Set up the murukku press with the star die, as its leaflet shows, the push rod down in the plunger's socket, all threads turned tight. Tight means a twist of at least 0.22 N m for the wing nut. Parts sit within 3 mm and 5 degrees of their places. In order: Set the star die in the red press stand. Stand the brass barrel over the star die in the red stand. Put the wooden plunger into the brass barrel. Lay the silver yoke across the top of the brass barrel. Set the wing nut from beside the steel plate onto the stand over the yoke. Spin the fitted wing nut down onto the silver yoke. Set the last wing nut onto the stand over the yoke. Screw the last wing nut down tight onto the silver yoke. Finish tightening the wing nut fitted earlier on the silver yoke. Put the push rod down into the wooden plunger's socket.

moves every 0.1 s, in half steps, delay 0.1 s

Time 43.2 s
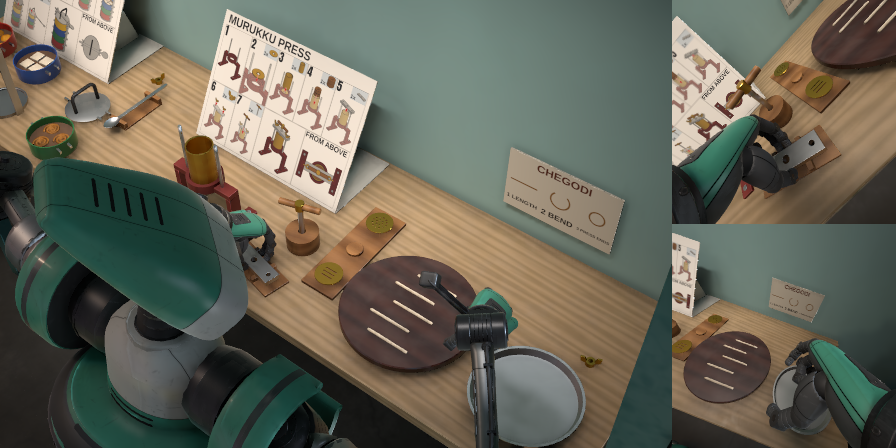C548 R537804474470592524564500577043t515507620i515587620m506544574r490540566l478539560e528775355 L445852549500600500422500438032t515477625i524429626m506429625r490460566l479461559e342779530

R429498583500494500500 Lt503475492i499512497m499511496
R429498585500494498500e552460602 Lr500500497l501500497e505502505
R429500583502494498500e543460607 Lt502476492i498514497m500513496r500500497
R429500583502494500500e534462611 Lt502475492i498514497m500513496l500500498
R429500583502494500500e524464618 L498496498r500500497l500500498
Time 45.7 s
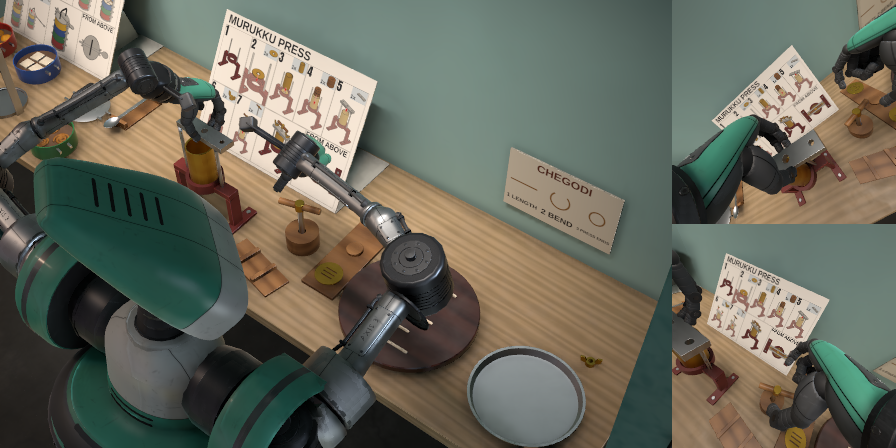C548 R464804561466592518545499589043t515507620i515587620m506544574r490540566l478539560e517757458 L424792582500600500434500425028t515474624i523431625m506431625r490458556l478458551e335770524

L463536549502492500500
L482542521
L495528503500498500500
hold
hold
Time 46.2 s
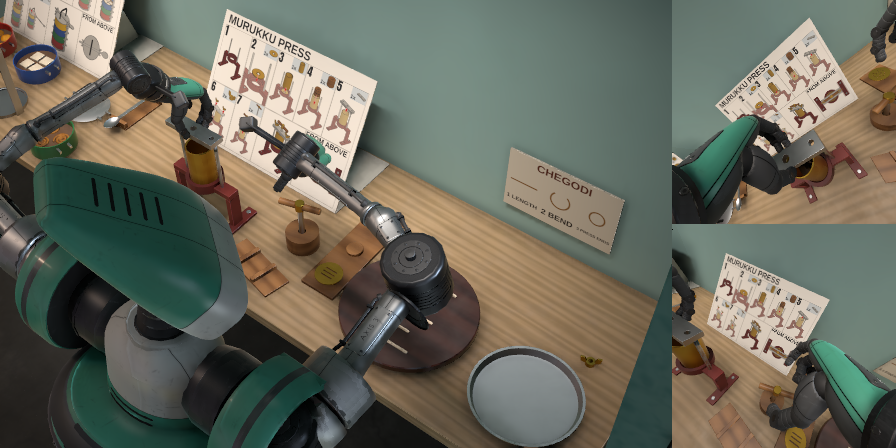C548 R464804561466592518545499589043t515507620i515587620m506544574r490540566l478539560e517757458 L417800591500600499438500422028t515474624i523431625m507431625r490458556l478458551e333771523

L499496496502500500500
hold
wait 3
R499500496 L501496496
R499500494
hold
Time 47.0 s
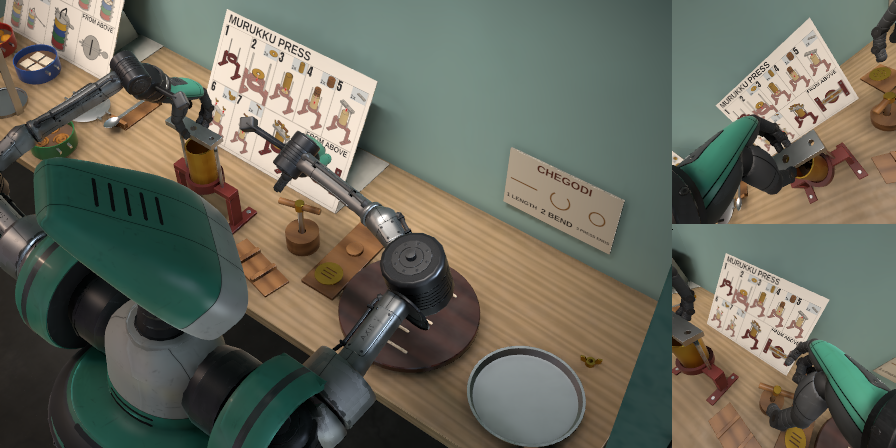C548 R464804561466592518545499589043t515507620i515587620m506544574r490540566l478539560e517757457 L417800591500600500438500422028t515474624i523431625m507431625r490458556l478458551e333771523

hold
hold
L502504498
L504512499
L502516498
L500516498
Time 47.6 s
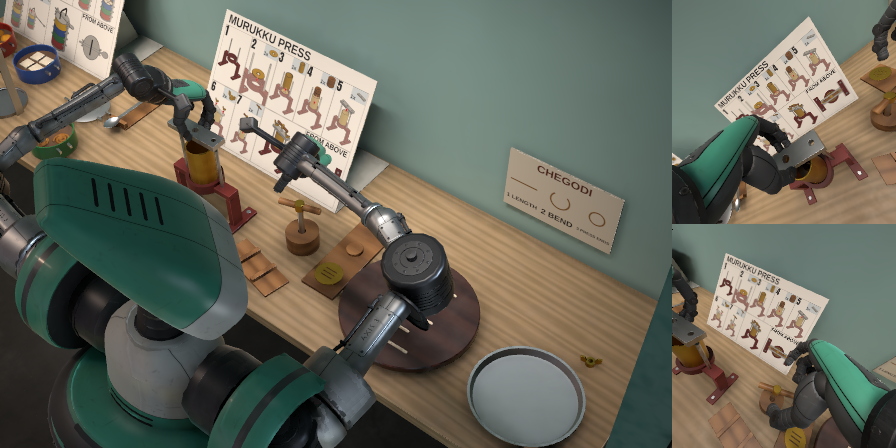C548 R464804560466592518545499589043t515507620i515587620m506544574r490540566l478539560e518757457 L418803591500600500438500422028t515474624i523431625m507431625r490458556l478458551e333771523

hold
L498502498
hold
hold
L498502498
L498508498
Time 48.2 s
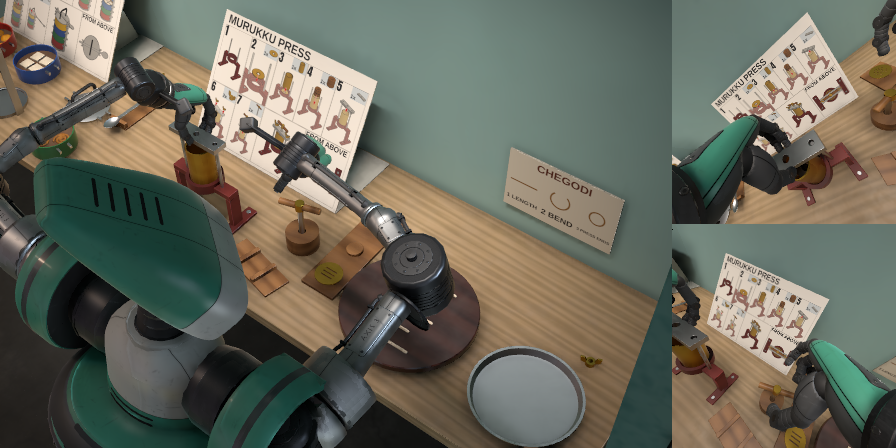C548 R464804560466592518545499589043t515507620i515587620m506544574r490540566l478539560e518757457 L418804591500600500438500422028t515474624i523431625m506431625r490458556l478458551e333771523

L498508500
L498504502
L499500496
L500502488
L499504492
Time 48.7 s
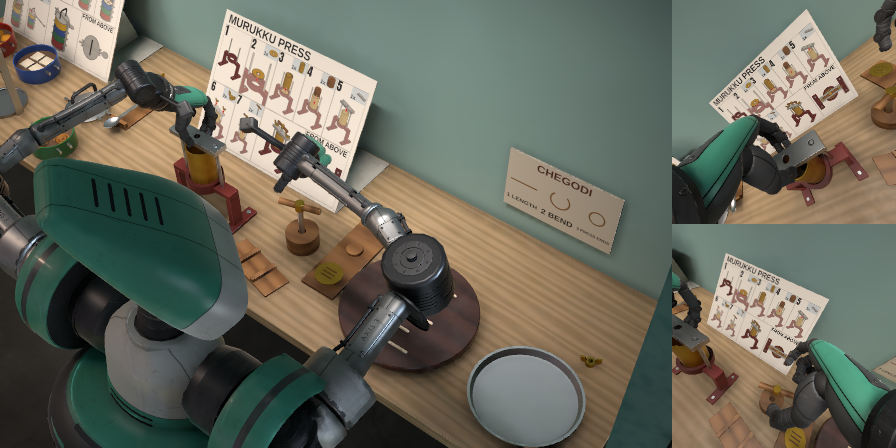C548 R464804560466592518545499589043t515507620i515587620m506544574r490540566l478539560e518757457 L418806591500600500438500422028t515474624i523431625m507431625r490458556l478458551e333771522

L498506500
L498506500
L498504498
L498502498
hold
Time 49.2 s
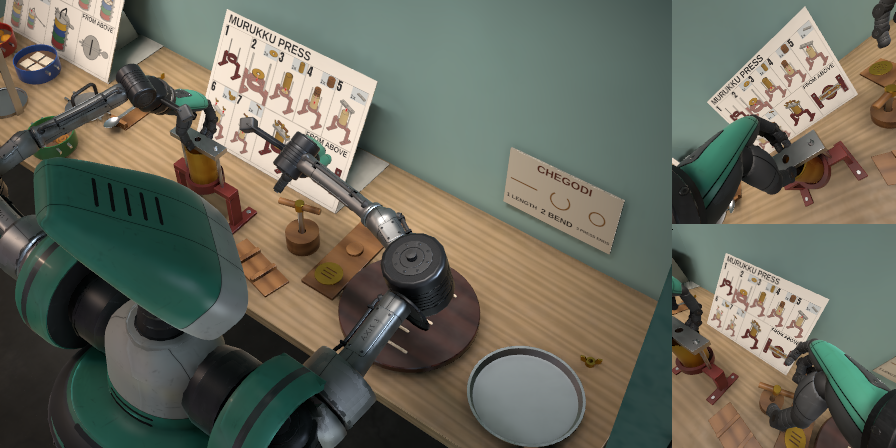C548 R464804560466592518545499589043t515507620i515587620m506544574r490540566l478539560e518757457 L418808591500600500438500422028t515474624i523431625m506431625r490458556l478458551e333772522

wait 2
Ri500501501m500500501
Rt500496502i502506503m500501512
Rt500489504i505511505m499513534
Rt498485504i505513504m499544547
Rt500486501i506510501m501557536
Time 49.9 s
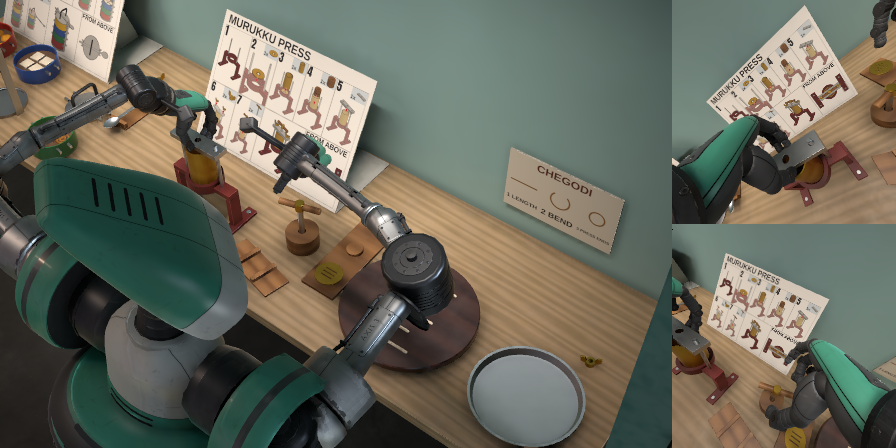C548 R464804560466592518545499589052t515502622i517594624m506545589r490540566l478539560e518757457 L418808591500600500438500422028t515474624i523431625m506431625r490458556l478458551e333772522

Rt501492499i505506499m501546516
Rt501496499i503503499m501525502
hold
hold
hold
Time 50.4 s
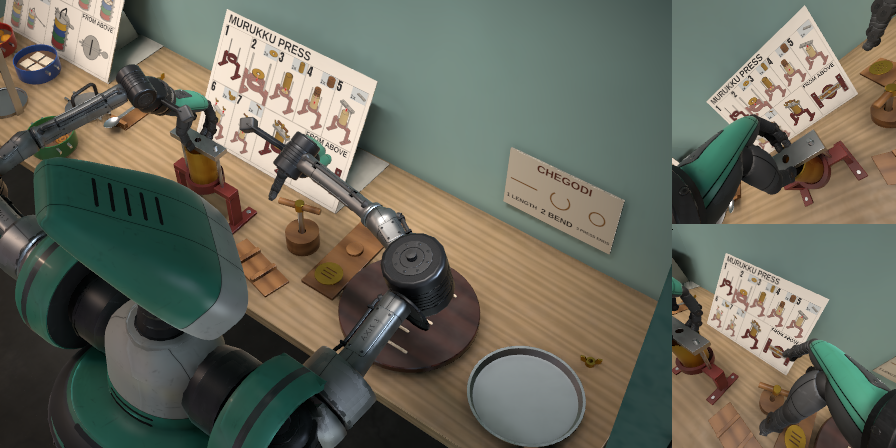C548 R464804560466592518545499589096t515487623i523603625m506605626r490540566l478539560e518757457 L418808591500600500438500422028t515474624i523431625m506431625r490458556l478458551e333772522

hold
R525504484498498498500t500506502i500495501m500495500 L499500496t501487497i500507498m499506498
R552510468499496496500t500511502i500489501m500489500 Lt501500500i500501500m500501500
R579516453497494495500t500511501i500491500m500488500 Lt500501500i500499500m500499500
R593518445497492493500t500511500i501495499m500488500e557512441 Lt500501500i499498500m500498500
